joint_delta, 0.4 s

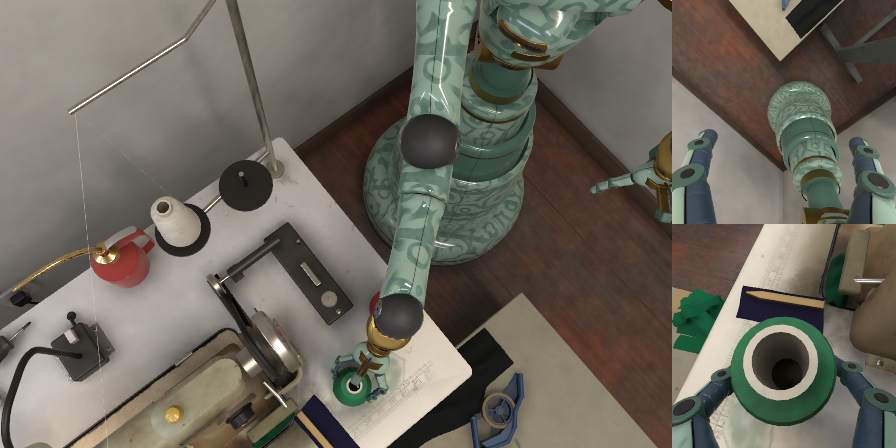R joints 63 -4 18 34 -32 -52 114, 636 -223 69, 57 -27 -77, -43 -91 0, 51, tips 0 -30 96, 0 31 97. L joints 91 52 -76 127 -86 100 -15, 325 134 219, 0 0 -100, 0 -100 0, 83, tips 0 50 96, 0 -49 97. Torso joints 352. Camera 653 -252 1004, -28 -3 -96, -12 99 0

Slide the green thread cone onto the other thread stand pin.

R497499500505501498498489t500506500i500490499
